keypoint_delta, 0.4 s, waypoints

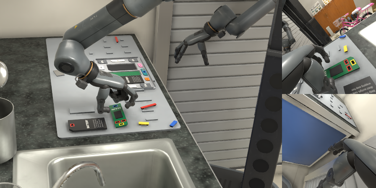R 244 779 1733, 0 100 0, -99 0 16, 96, tips 17 -13 122, 29 106 123, 6 107 125, -18 107 121. L -34 704 1195, 17 98 4, -92 17 -36, 26, tips 17 -17 108, 27 -75 109, 6 -44 75, -13 -40 67. Camera 1546, 2 48 88, 100 -5 0

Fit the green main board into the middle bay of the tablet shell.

R500500500t500500500i500500500m500500500r500500500 L500514499508499503492502497t500496500i499508500m500500500r500500500
